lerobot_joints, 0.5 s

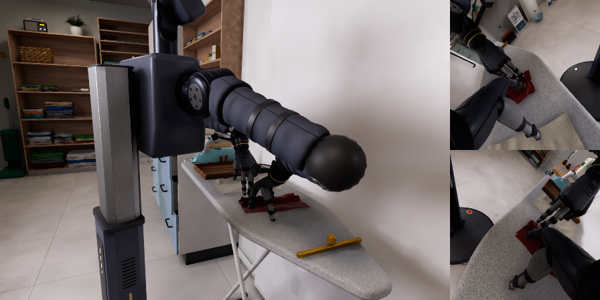R joints 11 73 -47 134 70 -49 -32, 286 -202 900, -1 -7 -100, 17 98 -7, 96, tips 15 -12 123, 23 105 124, 6 105 125, -10 40 66, -21 39 59. L joints 67 23 -93 115 73 -60 -15, 326 -43 935, 4 13 -99, 26 95 14, 96, tips 15 12 123, 24 -104 125, 6 -106 125, -10 -40 66, -21 -39 59. Torso joints 780. Base. Camera -295 -763 1289, 59 78 -23, 80 -60 3
{"right_j1.pos": 11.5, "right_j2.pos": 72.8, "right_j3.pos": -46.9, "right_j4.pos": 133.8, "right_j5.pos": 70.2, "right_j6.pos": -49.5, "right_j7.pos": -31.8, "right_grip.pos": 100, "right_thumb_x.pos": 15.1, "right_thumb_y.pos": -11.7, "right_thumb_z.pos": 122.9, "right_index_x.pos": 23.4, "right_index_y.pos": 105.4, "right_index_z.pos": 124.2, "right_middle_x.pos": 6.2, "right_middle_y.pos": 105.4, "right_middle_z.pos": 125.4, "right_ring_x.pos": -9.8, "right_ring_y.pos": 39.8, "right_ring_z.pos": 66.1, "right_little_x.pos": -21.2, "right_little_y.pos": 39.1, "right_little_z.pos": 59.5, "left_j1.pos": 67.1, "left_j2.pos": 23.2, "left_j3.pos": -92.6, "left_j4.pos": 115.0, "left_j5.pos": 73.1, "left_j6.pos": -60.4, "left_j7.pos": -14.8, "left_grip.pos": 100, "left_thumb_x.pos": 14.9, "left_thumb_y.pos": 11.7, "left_thumb_z.pos": 123.1, "left_index_x.pos": 24.0, "left_index_y.pos": -104.5, "left_index_z.pos": 124.8, "left_middle_x.pos": 6.3, "left_middle_y.pos": -105.7, "left_middle_z.pos": 125.5, "left_ring_x.pos": -9.7, "left_ring_y.pos": -39.9, "left_ring_z.pos": 65.7, "left_little_x.pos": -21.5, "left_little_y.pos": -39.4, "left_little_z.pos": 59.4, "t1.pos": 780.2, "forward.pos": 0.0, "left.pos": 0.0, "turn_left.pos": 0.0}

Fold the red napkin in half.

{"right_j1.pos": 11.1, "right_j2.pos": 72.4, "right_j3.pos": -47.2, "right_j4.pos": 133.1, "right_j5.pos": 69.7, "right_j6.pos": -49.1, "right_j7.pos": -32.2, "right_grip.pos": 100, "right_thumb_x.pos": 15.2, "right_thumb_y.pos": -11.0, "right_thumb_z.pos": 123.2, "right_index_x.pos": 23.4, "right_index_y.pos": 105.3, "right_index_z.pos": 124.2, "right_middle_x.pos": 6.2, "right_middle_y.pos": 105.5, "right_middle_z.pos": 125.2, "right_ring_x.pos": -9.8, "right_ring_y.pos": 39.9, "right_ring_z.pos": 66.1, "right_little_x.pos": -21.4, "right_little_y.pos": 39.5, "right_little_z.pos": 59.1, "left_j1.pos": 65.2, "left_j2.pos": 23.9, "left_j3.pos": -95.1, "left_j4.pos": 112.8, "left_j5.pos": 71.4, "left_j6.pos": -57.4, "left_j7.pos": -17.1, "left_grip.pos": 100, "left_thumb_x.pos": 15.0, "left_thumb_y.pos": 11.6, "left_thumb_z.pos": 123.3, "left_index_x.pos": 24.0, "left_index_y.pos": -105.8, "left_index_z.pos": 124.6, "left_middle_x.pos": 6.2, "left_middle_y.pos": -105.4, "left_middle_z.pos": 125.2, "left_ring_x.pos": -9.8, "left_ring_y.pos": -39.8, "left_ring_z.pos": 65.7, "left_little_x.pos": -21.3, "left_little_y.pos": -39.5, "left_little_z.pos": 59.4, "t1.pos": 780.5, "forward.pos": 0.0, "left.pos": 0.0, "turn_left.pos": 0.0}
